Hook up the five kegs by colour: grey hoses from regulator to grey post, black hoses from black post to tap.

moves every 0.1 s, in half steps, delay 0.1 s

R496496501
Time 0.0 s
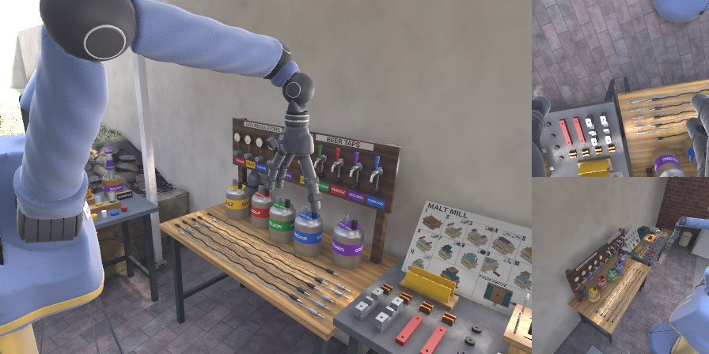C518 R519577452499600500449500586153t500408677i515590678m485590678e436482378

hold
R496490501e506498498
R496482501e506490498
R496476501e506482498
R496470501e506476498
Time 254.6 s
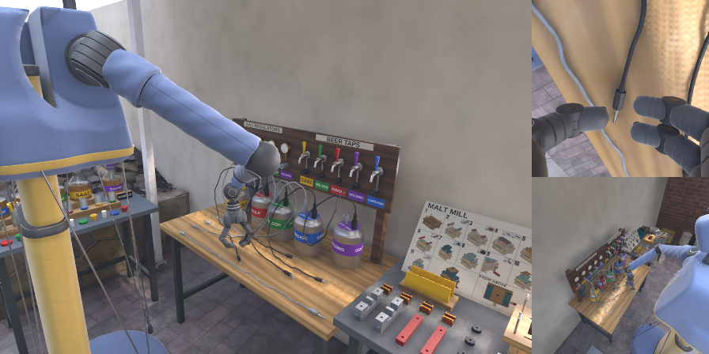C518 R471697588510598486592496540023t500477659i515522660m485522660e497568507

hold
hold
R502522499t500498500i500502500m500502500
R504546499
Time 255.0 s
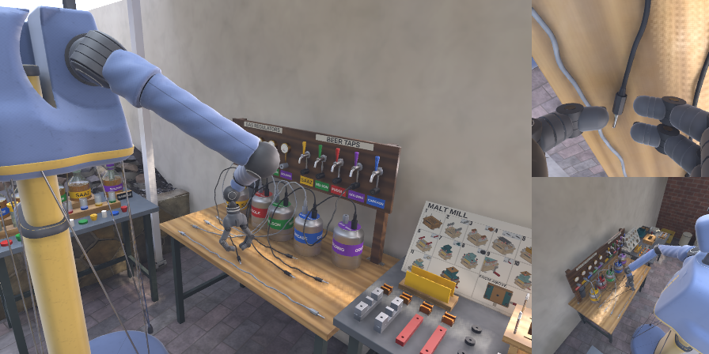C518 R470699587510598485592496540023t500477659i515522660m485522660e496569508

R499550498m500502500
R498540499502500499500
R498522501
R498504501
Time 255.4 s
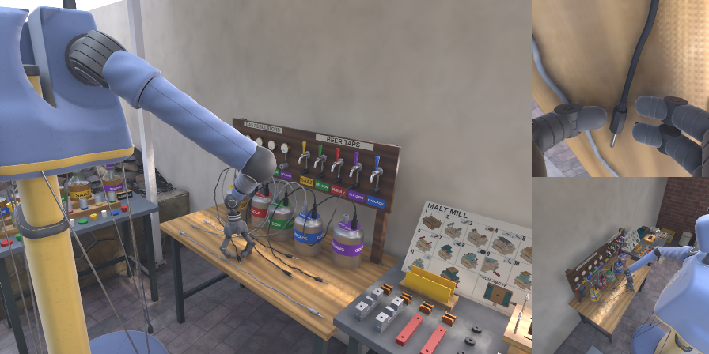C518 R471709587510598485592497540027t500475659i515524660m485524660e493574509

hold
hold
Rt500506500i500496500m500495500
hold
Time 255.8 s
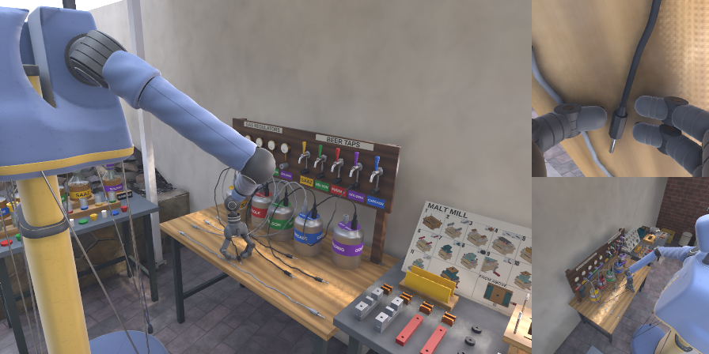C518 R471710587510598485592496540027t500475659i515524660m485524660e493574508

Ri500496500m500495500
Rt500503500i500496500m500495500
Rt500502500i500496500m500495500
Rt500503500i500496500m500495500
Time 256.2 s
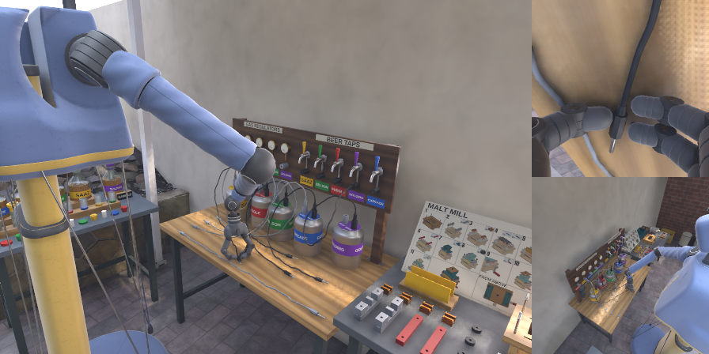C518 R471710587510598485592496540016t500481659i515519660m485518660e493574508

Rt500503500i500496501m500495500
Rt500504500i500496501m500495500
Rt500499500i500495501m500501500
Ri500495500m500501499
